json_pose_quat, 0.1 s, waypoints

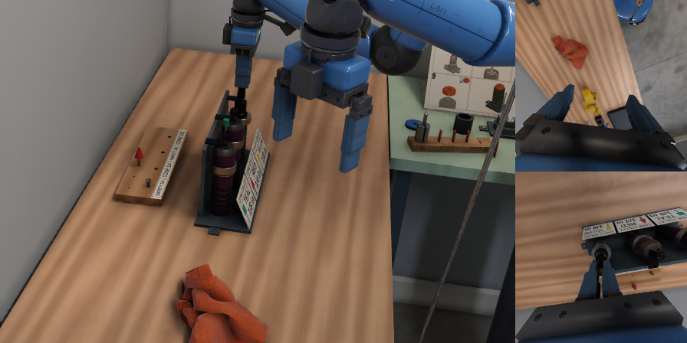R 174 -631 199, 0 0 -100, 83 55 0, 11. L 626 -121 414, 0 0 -100, 0 100 0, 94. Base. Camera 1371 385 881, -68 -54 -50, -66 75 8
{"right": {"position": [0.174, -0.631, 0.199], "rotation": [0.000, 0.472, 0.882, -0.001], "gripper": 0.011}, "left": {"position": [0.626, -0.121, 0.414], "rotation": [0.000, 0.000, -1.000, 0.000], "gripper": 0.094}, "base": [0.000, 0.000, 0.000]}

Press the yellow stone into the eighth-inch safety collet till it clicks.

{"right": {"position": [0.173, -0.631, 0.199], "rotation": [0.003, 0.471, 0.882, -0.004], "gripper": 0.021}, "left": {"position": [0.626, -0.122, 0.413]}}
